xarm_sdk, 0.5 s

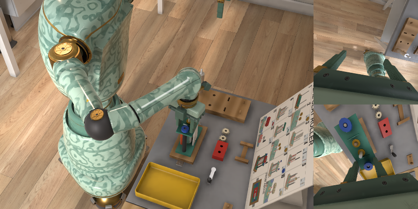R 517 -237 157, 0 -2 -100, 97 -24 0, 44. L 490 296 270, 0 0 -100, 0 -100 0, 110. Base. Camera 769 -1088 1280, -25 61 -75, 93 37 -2
right.set_servo_cartesian([517.2, -236.6, 156.8, 179.8, 0.8, 76.1])
right.set_gripper_position(337)
left.set_servo_cartesian([489.9, 296.1, 269.6, 179.8, -0.1, 0.0])
left.set_gripper_position(850)
base.move(0.0, 0.0, 0.0)

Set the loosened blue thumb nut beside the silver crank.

right.set_servo_cartesian([519.4, -249.0, 156.3, 179.8, 0.8, 65.8])
left.set_servo_cartesian([489.2, 295.7, 270.1, 179.8, -0.1, 0.0])
base.move(-0.1, 0.0, 0.0)
